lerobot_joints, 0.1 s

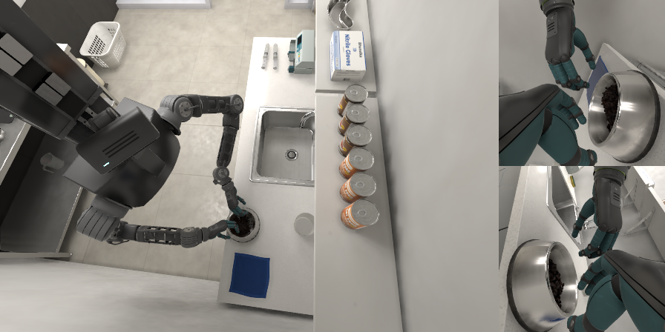R joints -29 12 -17 124 31 -35 -77, 385 -79 93, 65 0 -76, 27 93 24, 42, tips 15 18 124, 21 75 125, 4 75 125, -12 76 122. L joints 23 49 -81 123 -31 -43 33, 384 57 96, 65 5 -76, -36 90 -24, 42, tips 15 -18 125, 21 -75 125, 4 -75 125, -13 -76 122. Torso joints 571. Base. Camera 592 -97 1281, -22 30 -93, 90 43 -7
{"right_j1.pos": -28.8, "right_j2.pos": 12.2, "right_j3.pos": -17.2, "right_j4.pos": 123.6, "right_j5.pos": 31.4, "right_j6.pos": -35.3, "right_j7.pos": -76.6, "right_grip.pos": 44, "right_thumb_x.pos": 15.2, "right_thumb_y.pos": 18.4, "right_thumb_z.pos": 124.2, "right_index_x.pos": 21.0, "right_index_y.pos": 75.3, "right_index_z.pos": 124.9, "right_middle_x.pos": 4.1, "right_middle_y.pos": 75.4, "right_middle_z.pos": 124.9, "right_ring_x.pos": -12.4, "right_ring_y.pos": 75.9, "right_ring_z.pos": 121.8, "left_j1.pos": 22.8, "left_j2.pos": 49.3, "left_j3.pos": -80.6, "left_j4.pos": 123.5, "left_j5.pos": -31.0, "left_j6.pos": -43.1, "left_j7.pos": 33.1, "left_grip.pos": 44, "left_thumb_x.pos": 15.3, "left_thumb_y.pos": -17.9, "left_thumb_z.pos": 124.7, "left_index_x.pos": 20.9, "left_index_y.pos": -75.2, "left_index_z.pos": 125.4, "left_middle_x.pos": 4.1, "left_middle_y.pos": -75.4, "left_middle_z.pos": 125.3, "left_ring_x.pos": -12.6, "left_ring_y.pos": -76.2, "left_ring_z.pos": 121.7, "t1.pos": 571.2, "forward.pos": 0.0, "left.pos": 0.0, "turn_left.pos": 0.0}

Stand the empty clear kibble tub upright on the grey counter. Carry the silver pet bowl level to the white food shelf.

{"right_j1.pos": -28.8, "right_j2.pos": 12.0, "right_j3.pos": -17.3, "right_j4.pos": 123.4, "right_j5.pos": 31.1, "right_j6.pos": -34.9, "right_j7.pos": -76.6, "right_grip.pos": 44, "right_thumb_x.pos": 14.7, "right_thumb_y.pos": 17.8, "right_thumb_z.pos": 123.7, "right_index_x.pos": 21.0, "right_index_y.pos": 75.4, "right_index_z.pos": 124.9, "right_middle_x.pos": 4.1, "right_middle_y.pos": 75.6, "right_middle_z.pos": 124.9, "right_ring_x.pos": -12.4, "right_ring_y.pos": 76.3, "right_ring_z.pos": 121.8, "left_j1.pos": 22.5, "left_j2.pos": 49.1, "left_j3.pos": -80.8, "left_j4.pos": 123.2, "left_j5.pos": -31.8, "left_j6.pos": -42.7, "left_j7.pos": 33.0, "left_grip.pos": 44, "left_thumb_x.pos": 15.2, "left_thumb_y.pos": -18.1, "left_thumb_z.pos": 124.7, "left_index_x.pos": 20.9, "left_index_y.pos": -75.1, "left_index_z.pos": 125.4, "left_middle_x.pos": 4.1, "left_middle_y.pos": -75.1, "left_middle_z.pos": 125.3, "left_ring_x.pos": -12.7, "left_ring_y.pos": -76.3, "left_ring_z.pos": 121.6, "t1.pos": 571.1, "forward.pos": 0.0, "left.pos": -0.1, "turn_left.pos": 0.0}
